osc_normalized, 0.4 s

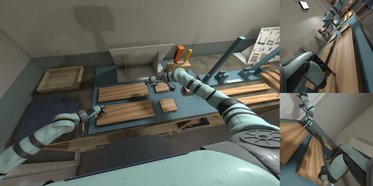R 489 -151 83, 14 41 -90, 28 85 44, 11, tips 14 22 91, 15 56 92, 6 36 62. L 355 161 52, 21 -25 -94, -60 73 -33, 0, tips 18 -37 68, 15 -39 104, 5 -37 62. Base. Head -10 52. Camera 99 -14 597, 55 -11 -83, -17 -98 1

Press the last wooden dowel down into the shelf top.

[0.002, -0.001, -0.002, 0.000, 0.000, 0.000, 0.72, 0.000, 0.000, 0.000, 0.000, 0.000, 0.000, 0.000, 0.000, 0.000, 0.001, -0.004, 0.059, 0.000, 0.000, 0.000, 1.00, 0.000, 0.000, 0.000, 0.000, 0.000, 0.000, 0.000, 0.000, 0.000, 0.000, 0.000, 0.000, 0.000, 0.000]
